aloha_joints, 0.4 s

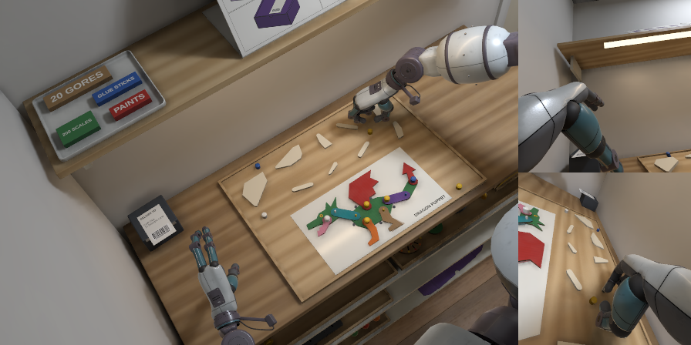R joints 97 60 -114 86 113 -30 -35, 726 -375 47, 1 0 -100, 71 70 1, 10, tips 24 36 133, 26 79 135, 9 54 93. L joints 5 32 0 112 -69 11 125, 661 268 170, 74 -54 -40, -52 -9 -85, 119, tips 22 14 152, 30 -130 154, 6 -130 154. Torso joints 556. Base. Camera 26 432 1402, 50 -27 -83, -65 -74 -16
[0.080, 0.560, -0.001, 1.955, -1.202, 0.187, 2.181, 1.00, 0.022, 0.014, 0.152, 0.030, -0.130, 0.154, 0.006, -0.130, 0.154, 1.696, 1.049, -1.983, 1.492, 1.975, -0.520, -0.615, 0.08, 0.024, 0.036, 0.133, 0.026, 0.079, 0.135, 0.009, 0.054, 0.093, 0.556, 0.000, 0.000, 0.000]

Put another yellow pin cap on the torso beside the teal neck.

[0.082, 0.561, -0.003, 1.954, -1.202, 0.185, 2.182, 1.00, 0.022, 0.014, 0.152, 0.030, -0.130, 0.154, 0.006, -0.130, 0.154, 1.651, 1.036, -1.977, 1.491, 1.961, -0.485, -0.616, 0.09, 0.024, 0.036, 0.133, 0.026, 0.080, 0.135, 0.009, 0.054, 0.093, 0.556, 0.000, 0.000, 0.000]
